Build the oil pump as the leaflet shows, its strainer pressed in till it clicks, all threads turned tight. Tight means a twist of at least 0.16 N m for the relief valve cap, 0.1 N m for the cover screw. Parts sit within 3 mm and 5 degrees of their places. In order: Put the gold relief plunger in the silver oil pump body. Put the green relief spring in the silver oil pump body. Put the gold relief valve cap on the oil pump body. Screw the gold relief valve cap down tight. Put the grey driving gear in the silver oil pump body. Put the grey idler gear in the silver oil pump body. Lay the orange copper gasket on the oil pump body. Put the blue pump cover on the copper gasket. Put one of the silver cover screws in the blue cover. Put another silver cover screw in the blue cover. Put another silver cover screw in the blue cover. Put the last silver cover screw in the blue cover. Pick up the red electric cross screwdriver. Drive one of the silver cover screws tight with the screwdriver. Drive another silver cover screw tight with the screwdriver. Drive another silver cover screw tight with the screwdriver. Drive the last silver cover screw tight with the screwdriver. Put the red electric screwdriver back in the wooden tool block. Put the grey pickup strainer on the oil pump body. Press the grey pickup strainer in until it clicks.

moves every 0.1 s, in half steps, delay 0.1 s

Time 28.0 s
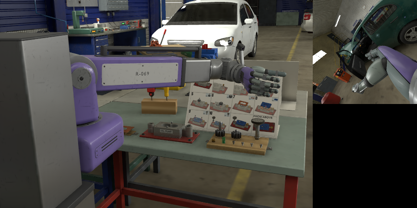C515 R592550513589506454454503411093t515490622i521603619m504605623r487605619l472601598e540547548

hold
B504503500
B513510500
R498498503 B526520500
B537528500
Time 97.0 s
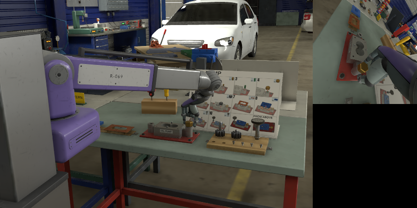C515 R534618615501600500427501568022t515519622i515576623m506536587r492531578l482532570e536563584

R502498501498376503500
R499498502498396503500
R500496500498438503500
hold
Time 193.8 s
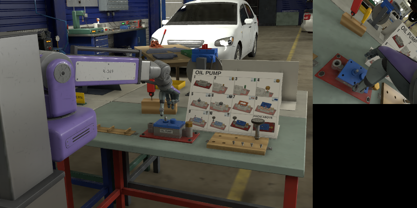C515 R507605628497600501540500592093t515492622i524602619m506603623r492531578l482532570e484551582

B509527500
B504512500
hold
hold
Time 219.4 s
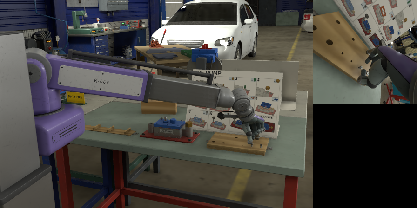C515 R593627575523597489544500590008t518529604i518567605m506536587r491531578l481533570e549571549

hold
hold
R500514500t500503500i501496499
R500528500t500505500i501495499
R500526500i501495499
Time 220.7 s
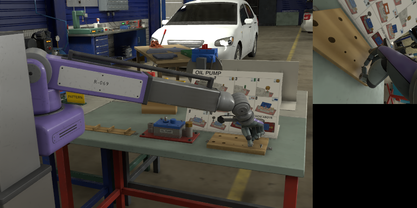C515 R593630576523597489544500590000t517536604i520556603m506536587r491531578l481533570e549574549

Rm500498496r500499496l502499496
Rt501504498i501497499m500498496r500499496
Rm500498496r500499496l502499496
Rm500498496r500499496l501499496
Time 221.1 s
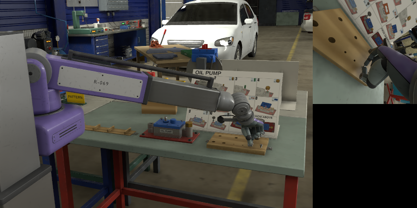C515 R593630575523597489544500590000t518537604i519556603m506535583r492530575l483532567e549574549

Rt500503498i500496498m500499496r500499496l501499496
Rm500499496r500499496
Rm500499496r500499496l501500498
Rm500499496r500499496l500500498
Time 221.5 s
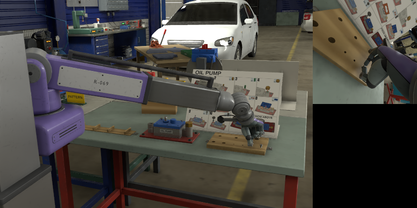C515 R593630576523597489544500590000t518537604i519556603m506533579r492529571l483530562e549574549

Rr500500496
R500498500m500500497l500501499
R496484502
R487470505500498500500
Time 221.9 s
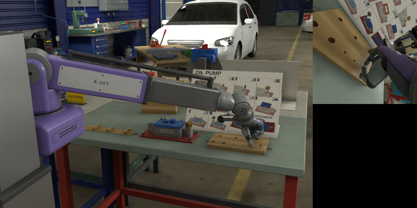C515 R593630576523597489544500590000t518537604i519556603m507532574r492529568l483531559e549574549

R460464519502492501500t500502498r500500497
R431468533502486504500t500501499i501498499m500501501r500501499l501500502
R409474545501480506500m500501503r500501500l501500503
R397478551500478507500r500501501l500500504
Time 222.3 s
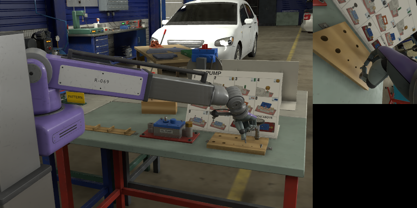C515 R584624580522597491538500592000t518537604i520556603m507533574r492529567l483531559e544569550

R395482552500476507500t499501499m500500503r499500501
R395482552500476507500t499502499i500496498m500500502
R395482552502476508500
R394482553502476508500t500503498i500495497m500500499r500500498l501500500
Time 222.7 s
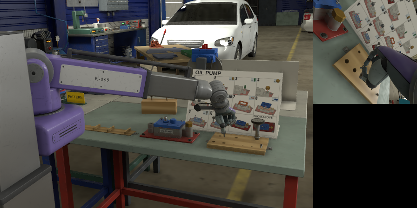C515 R565621589520598493524502597000t517537604i520556604m507533577r492529570l482531562e530565556

R394482553502476508500i501495497m500500498r500500497
R394482553502476508500t500504497m500500497l501500499
R394482553502476508500m500500497r500500496l501500499
R395482552502478508500l501500499
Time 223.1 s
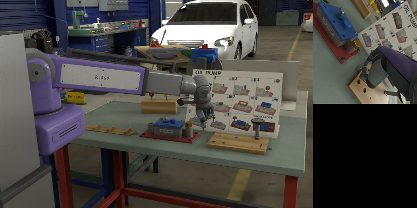C515 R545618600516599497509502600000t517537604i519555603m507533575r492529568l483531561e517562562

R395482552503478507500l501500499
R395482552502476508500
R394482553502476508500
R396482553502476508500
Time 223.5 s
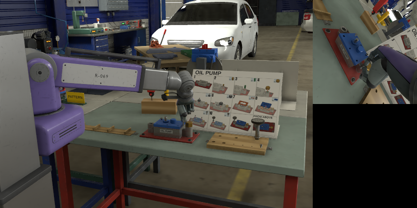C515 R525614609512599499493501600000t517537604i520555603m507533573r492529566l483531559e504559569

R396484553502476508500
R399488550500478507500
R412500544501480506500
R431512533501484506500
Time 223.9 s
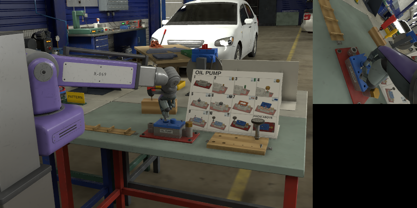C515 R505612619508600501479501598000t517537604i520555603m507533573r492529566l483531559e493557576

R460516519
R483512508i501496498r500500498
Rt500502498i500497498m500500501r499500500l501500502
R500502500m500500503r500500501l501500503
